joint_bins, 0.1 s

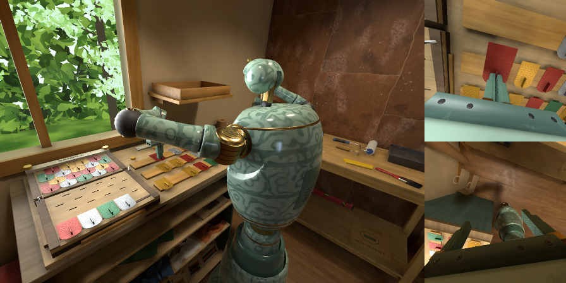R joints 153 91 -115 121 -137 150 -148, 337 -431 240, 0 1 -100, -86 -50 -1, 110. L joints 115 46 -112 102 -109 94 25, 501 238 102, -1 0 -100, 0 -100 0, 3. Torso joints 284. Base. Camera -266 687 567, 62 -68 -40, -72 -69 6

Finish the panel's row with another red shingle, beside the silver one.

127 128 127 128 129 126 129 255 135 140 120 138 129 127 125 0 129 128 128 128
